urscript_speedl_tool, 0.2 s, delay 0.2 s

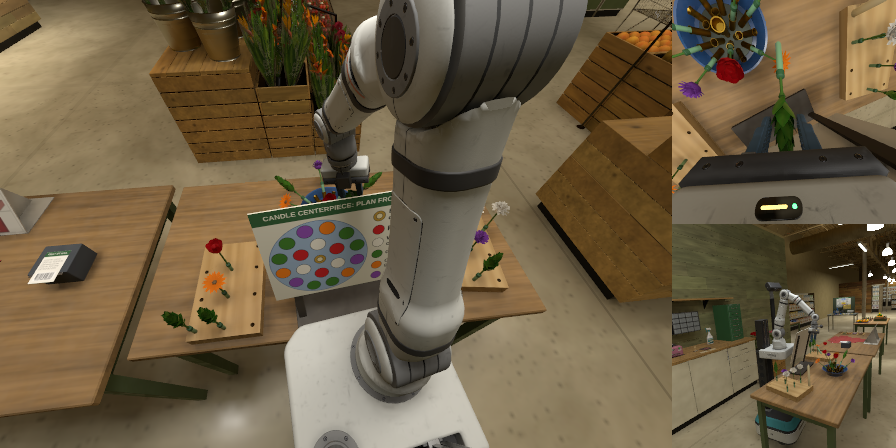R 43 518 466, 20 98 -3, 97 -21 -15, 36. Base. Head -14 54. Camera 830, 0 81 59, 100 0 0

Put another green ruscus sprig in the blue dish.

speedl(in_tool([-0.027, -0.193, 0.135, -0.06, -0.05, -0.29]), a=5)
rq_move(179)
set_base([0.000, 0.000, 0.00])
set_head([0.00, 0.00])
